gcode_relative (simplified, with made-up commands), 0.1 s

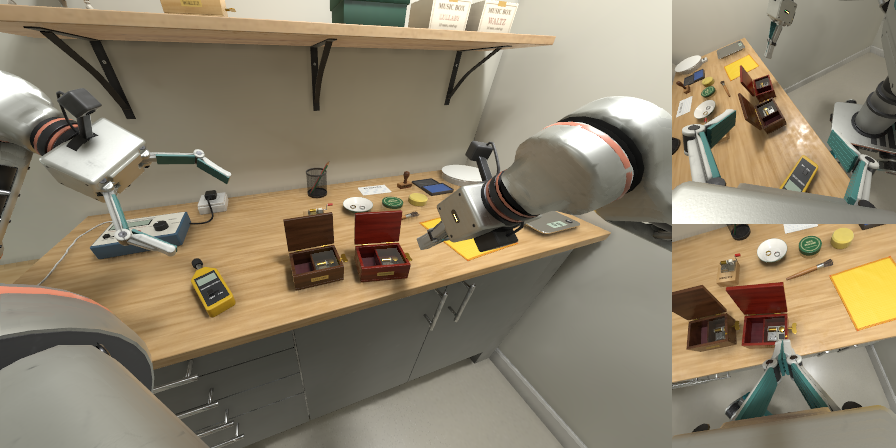R 558 41 140, 42 41 -81, 69 -72 0, 0. L 353 384 224, 37 -72 -58, -92 -18 -36, 144. Camera 166 41 418, 74 38 -56, 46 -89 0

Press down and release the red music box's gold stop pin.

T1 G91 G1 X-4.7 Y-4.2 Z6.4
T2 G91 G1 X0.0 Y0.1 Z0.0
